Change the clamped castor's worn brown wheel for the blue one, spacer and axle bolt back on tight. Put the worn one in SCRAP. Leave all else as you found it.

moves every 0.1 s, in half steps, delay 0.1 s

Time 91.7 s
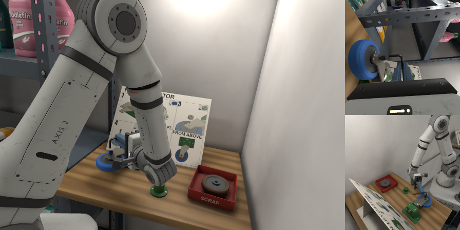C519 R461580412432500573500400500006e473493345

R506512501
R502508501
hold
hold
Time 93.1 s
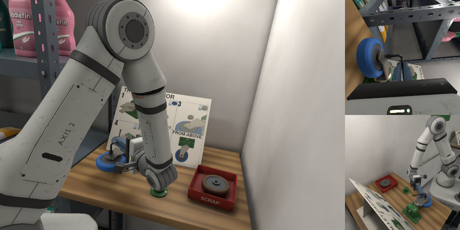C519 R461583412432500573500400500006e476496347

R500502500
R500502500500500500512
R500502500
hold
hold
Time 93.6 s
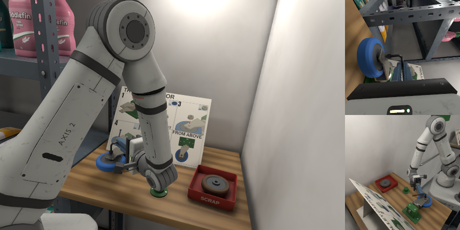C519 R461584412432500573500400500008e477496347

hold
hold
R502500497
R512500486
R522496478
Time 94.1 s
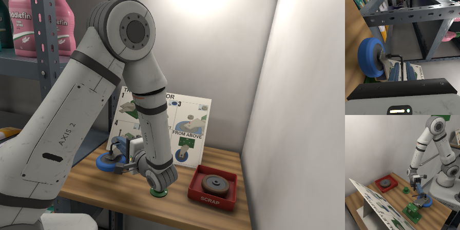C519 R462584411432500573500400500018e477496347

R516474484498500499500
R502454497494500494482
R487464507478498478500
R484486512460498461500
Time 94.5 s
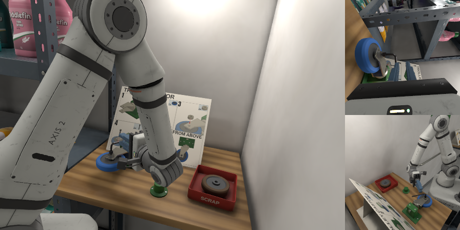C519 R464578409432505573497400504017e473492341

R486498513450500454500
R489502512450502454500
R490502513450502454500
R491502511450500451500
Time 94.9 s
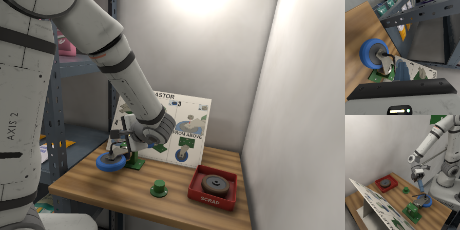C519 R461578412443556560462417541000e448482325

R491504511450500451500
R491508511450500454500
R491514511450500454500
R491520511450500454500
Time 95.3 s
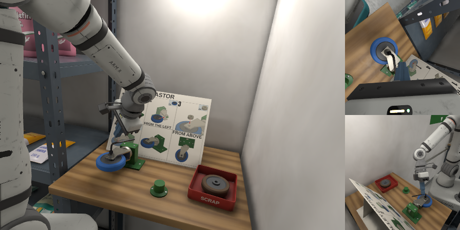C519 R459579414465586537441449563000e442481321

R492530509450500454500
R495538509452502455500
R497538505468502468500
R499532502484500484500
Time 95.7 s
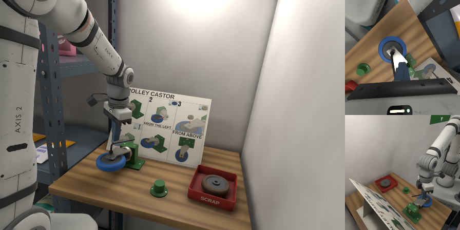C519 R457586417498600502432497573000e441483334

R502520497
hold
hold
hold
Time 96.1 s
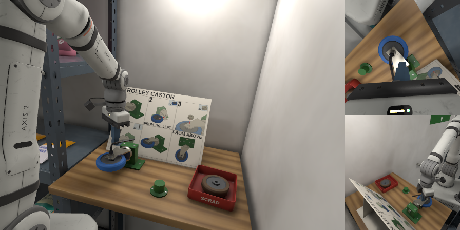C519 R457589416500600500431500573000e442484336

R513498493
R525498484
R535500471
R536500461
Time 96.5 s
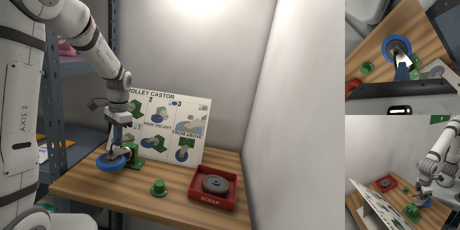C519 R460589414500600500431500573000e442483335

R523500442
R503500426
R471500429
R443500450
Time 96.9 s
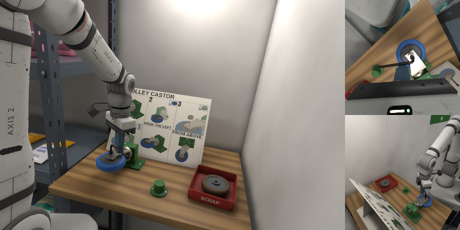C519 R463589401499600500432499573000e441482326

R426500484
R427500516
R447500550
R471500571
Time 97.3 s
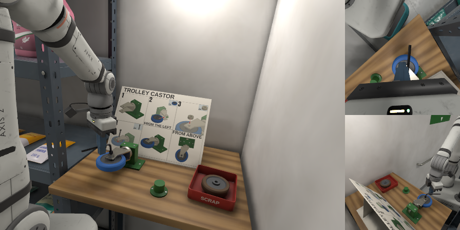C519 R449589400500600500431500573000e438481320

R508500576
R539498565
R564498536
R576500504
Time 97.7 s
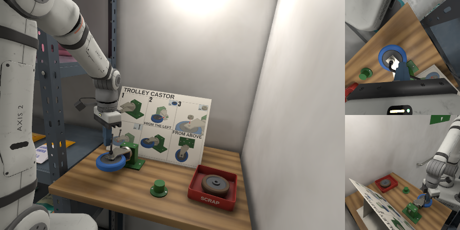C519 R452589414500600499431500573000e440483333

R569500468
R547500441501500498500
R512500426
R479500426
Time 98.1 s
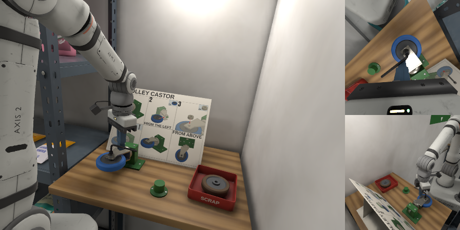C519 R464589406499600500432500573000e442482330

R448500446
R428500473
R427500512
R439498544
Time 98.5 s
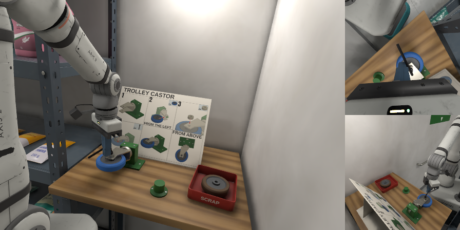C519 R453589397500600500431500573000e438481319

R468500569
R498500577
R536500566
R562498544
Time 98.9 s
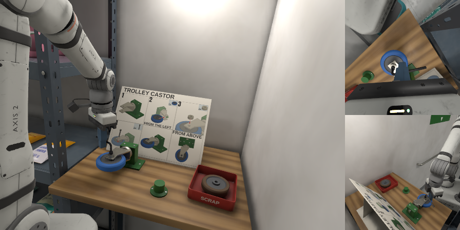C519 R448589411500600500431501573000e439482329

R573498509
R571500476
R549500445
R521500427
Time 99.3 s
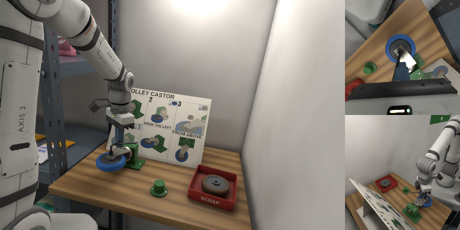C519 R463589411500600500432500573000e442483333

R484500427
R455500438
R433500469
R425500503
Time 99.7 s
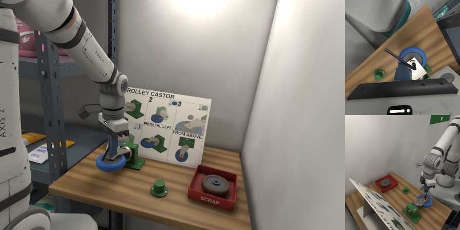C519 R458589397500600500432500573000e439481321

R436500540
R459500564
R495500575
R528500573
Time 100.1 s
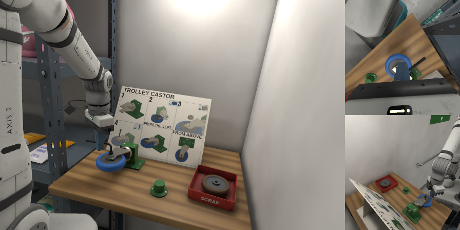C519 R447589406501600500431501573000e438481324

R558498548
R574498519
R571500480
R558500450
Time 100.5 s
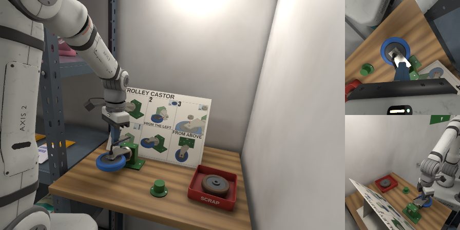C519 R459589414500600500432500573000e441483335

R526500430
R493500423
R457500437
R433500460
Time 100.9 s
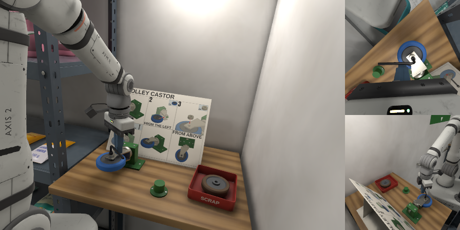C519 R462589400500600500432500573000e441481325

R421500490
R421500518
R434500548
R451498571
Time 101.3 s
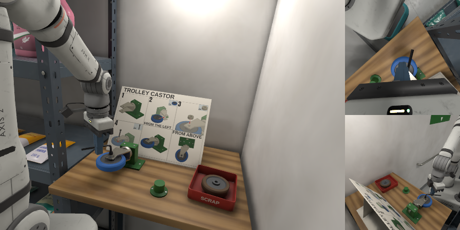C519 R446589400501600500431500573000e438481319

R478500584
R502500586
R524500576
R538498558
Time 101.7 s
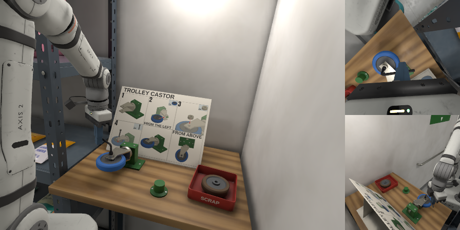C519 R443589417500600499431501573000e438483334

R547498538
R551500524
R553500516
R552500509
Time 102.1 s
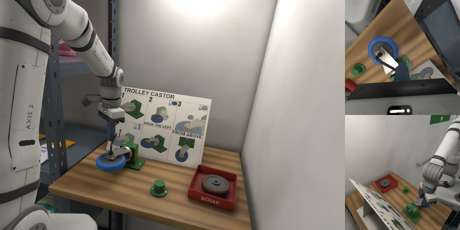C519 R452589423500600499432500573000e441485342

R537500507
hold
hold
hold
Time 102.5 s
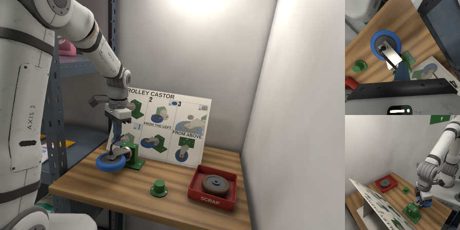C519 R457589424499600499432500573000e443486343

R527500501
R540500497
R548500492
R548500488
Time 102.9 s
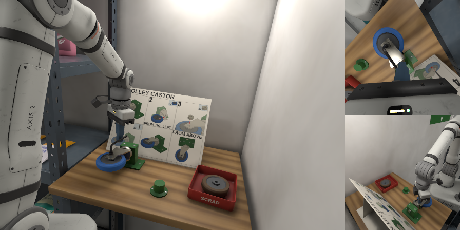C519 R460589423499600499432500573000e443486343

R549500486
R546500484
R537500491
hold
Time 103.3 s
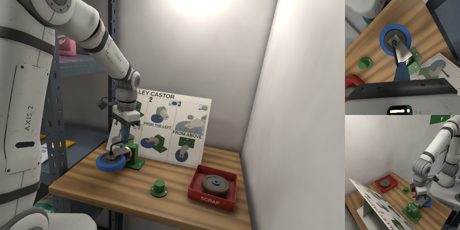C519 R465589420498600500432499573000e445485341

hold
R499500513
R476496526502500497500
R472482521507500504500
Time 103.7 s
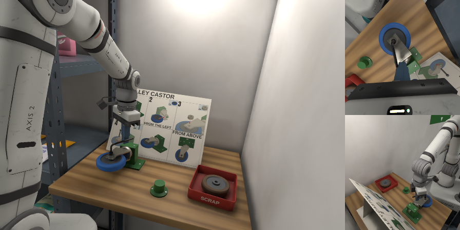C519 R464589421499600500432499573000e445485341

R483462506515498513500
R497456496528496527500
R501462494538496538522
R501474487544494543500
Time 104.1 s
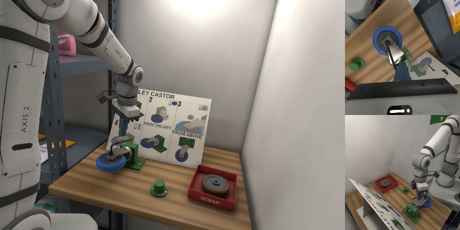C519 R461582423485598515432479570000e444484335

R505484475546494544500
R510494466543492545500
R510498462543492545500
R509500464542492547500
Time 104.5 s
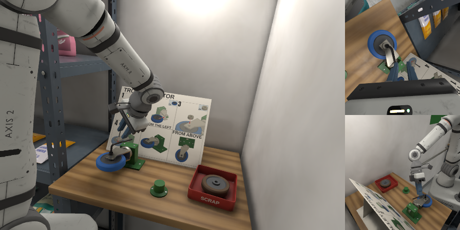C519 R463579417454578542443438554022e446482326

R509498464542492547500
R509500473542492547500
R507504479542492549500
R503512490541492550500
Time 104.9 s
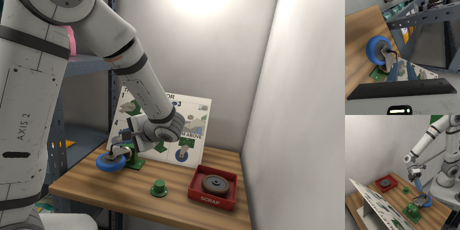C519 R465579410430542558468409527022e456484331

R500520496538494547500
R498528499530496537500
R497528501519498524500
R489518508509498512500
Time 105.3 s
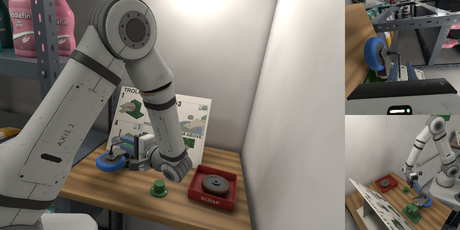C519 R465583409421504562497400503022e477495345

R480506514
R475500516
R478500515
R488500509
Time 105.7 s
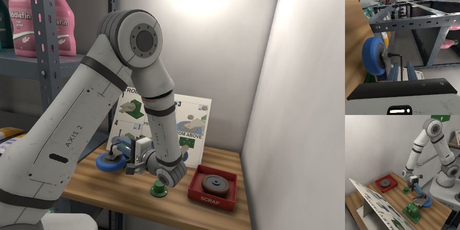C519 R461585412421500561500400500022e480499351

R495500504500500500478
hold
hold
hold
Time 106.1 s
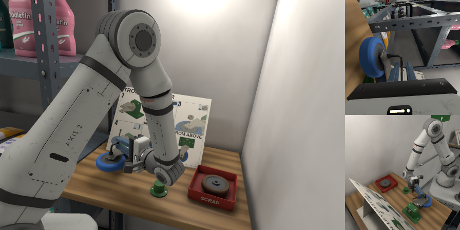C519 R460585413421500561500400500013e479499352

hold
hold
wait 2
R500496500
R500492500
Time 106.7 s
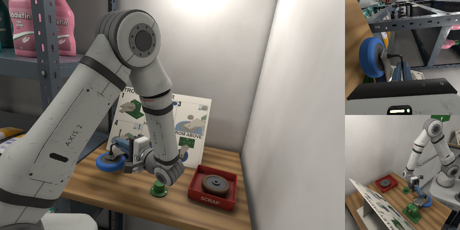C519 R460585413421500561500400500006e479499352

R500486500
R504482500498500499500
R522480506495500493500
R546484512488500484500
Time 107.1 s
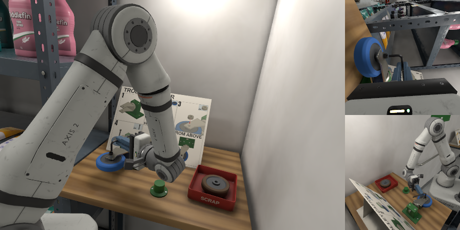C519 R461582413421501561499400501006e478497350

R576488520479502472500
R602490527472504464500
R614492530469506462500
R618496532467508461500
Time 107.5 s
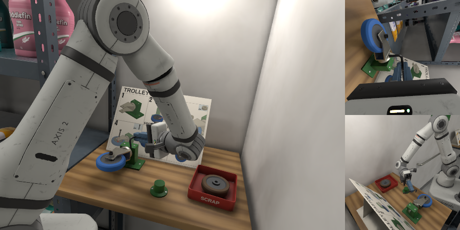C519 R481579418426532559476405520006e474493343

R618498532468508459500
R619500533468506459500
R622502532465506460500
R622502532465508460500
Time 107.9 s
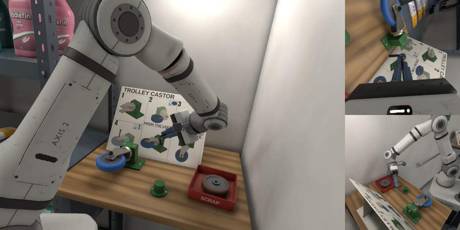C519 R503579424440561552454421540006e476494343

R619500533465508460500
R619502533464506462500
R619514533464506462500
R618528532464506462500
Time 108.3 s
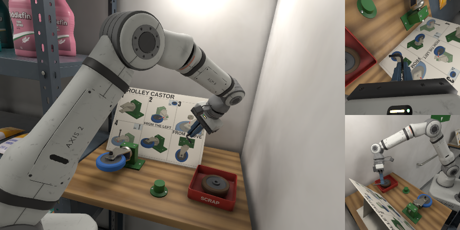C519 R529579430463586535438449560006e481499350

R609548531465506464500
R601566529468506468500
R589582525473504471500
R576592520475502475500
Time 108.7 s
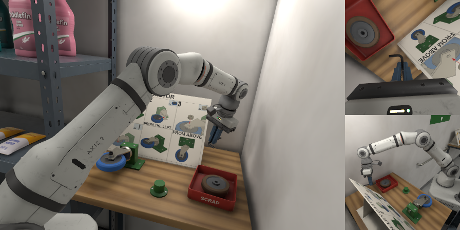C519 R551590436486598514432481571006e491513363

R557604516481500480500
R542608512486500485500
R522584506
R508554502
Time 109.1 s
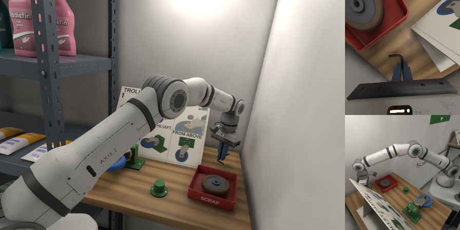C519 R563611439499600501432499573006e498530373

R500530500498498499500
R498520499
R497514501
R498508499
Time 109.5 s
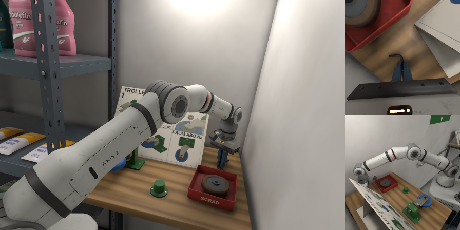C519 R563617439500600500431500572006e499534375

hold
hold
R500500500500500500518
hold
hold
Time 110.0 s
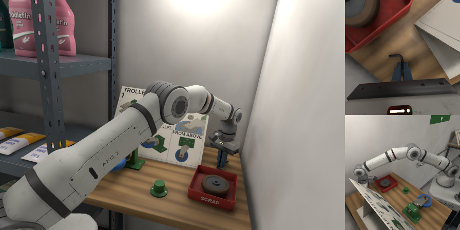C519 R563618439500600500431500572007e499534375

hold
hold
hold
R500498500
R500486500
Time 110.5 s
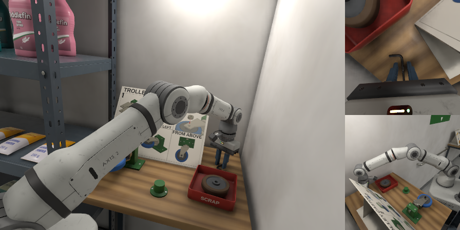C519 R563618439500600500431500572024e499534375

R500470500
R498462499
R498458499
R497434498501500498500
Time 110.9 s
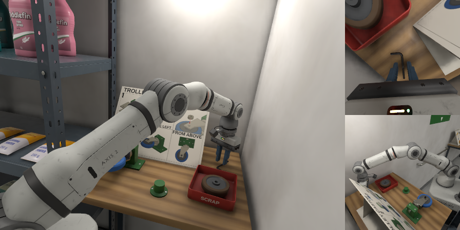C519 R563612439500600500431500572024e499532375

R492408493504500497500
R484392488505500496500
R478394483506500494500
R468400480509500492500
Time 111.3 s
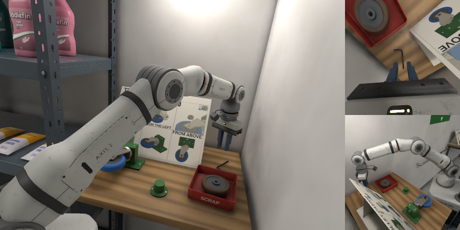C519 R561593438503600503431500572024e495524371

R458410469514500487536
R441442458519500483500
R425474449523500479500
R418492442526500478500
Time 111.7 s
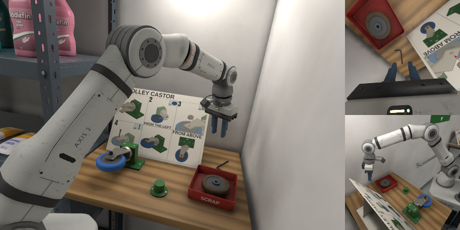C519 R551577431513598514431499572035e482504359

R418496442524500477500
R436500455519500483500
R461502471513500489500
R485502487
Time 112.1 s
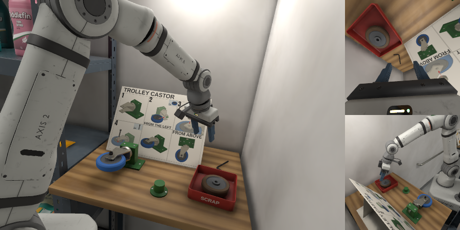C519 R536576420528591531431497572060e461487338

hold
hold
hold
hold
